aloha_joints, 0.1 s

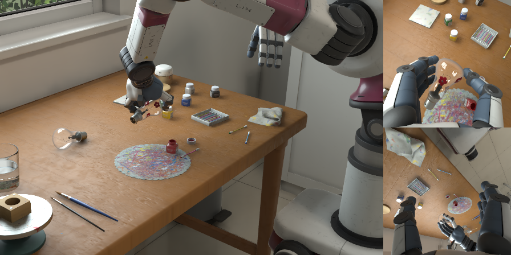R joints 157 8 51 124 -41 -36 -64, 396 19 237, -1 21 -98, -76 64 14, 126, tips 0 -75 145, 23 74 147, 0 74 147, -23 74 147. L joints 136 38 13 102 34 -20 -31, 608 228 100, 31 -59 -74, -89 -45 -1, 52, tips 0 41 145, 23 -25 146, 0 -29 147, -23 -28 146. Torso joints 148. Camera -349 1394 717, 52 -75 -41, -81 -59 4
[2.376, 0.655, 0.227, 1.781, 0.591, -0.355, -0.548, 0.41, 0.000, 0.041, 0.145, 0.023, -0.025, 0.146, 0.000, -0.029, 0.147, -0.023, -0.028, 0.146, 2.743, 0.142, 0.893, 2.164, -0.723, -0.624, -1.125, 1.00, 0.000, -0.075, 0.145, 0.023, 0.074, 0.147, 0.000, 0.074, 0.147, -0.023, 0.074, 0.147, 0.148]

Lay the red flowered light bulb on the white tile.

[2.277, 0.633, 0.438, 1.785, 0.738, -0.047, -0.479, 0.30, 0.000, 0.030, 0.143, 0.023, -0.022, 0.146, 0.000, -0.021, 0.145, -0.023, -0.022, 0.145, 2.743, 0.143, 0.893, 2.164, -0.723, -0.624, -1.126, 1.00, 0.000, -0.075, 0.145, 0.023, 0.074, 0.147, 0.000, 0.074, 0.147, -0.023, 0.074, 0.147, 0.147]
